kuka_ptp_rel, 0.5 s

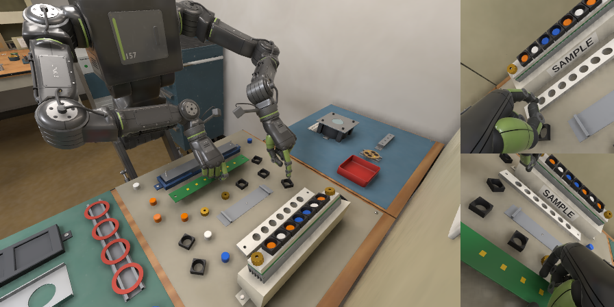R joints 62 17 -97 101 -157 82 -87, 446 13 27, 0 0 -100, 100 2 0, 22, tips 16 21 107, 17 72 107, 6 44 69, -10 40 61, -21 40 55. L joints 64 38 -79 94 37 -65 62, 569 162 84, 0 0 -100, -100 1 0, 0, tips 33 -78 95, 29 -110 121, 5 -40 64, -10 -38 59, -22 -37 54. Torso joints 467. Base. Camera 870 -289 520, -60 52 -61, 65 76 1

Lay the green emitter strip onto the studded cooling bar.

R: PTP_REL {A1 4.67, A2 -4.86, A3 -5.59, A4 14.28, A5 3.63, A6 14.54, A7 14.10}
R: GRIP(6.9)
R: SET_thumb({thumb_x 0.4, thumb_y 2.4, thumb_z -0.7})
R: SET_index({index_x 1.1, index_y -4.7, index_z -1.3})
R: SET_middle({middle_x 0.0, middle_y 1.1, middle_z -4.2})
R: SET_ring({ring_x -0.5, ring_y 1.3, ring_z -2.9})
R: SET_little({little_x -0.6, little_y 0.6, little_z -2.7})
L: PTP_REL {A1 0.01, A2 -0.04, A3 0.00, A4 -0.07, A5 0.03, A6 0.01, A7 -0.03}
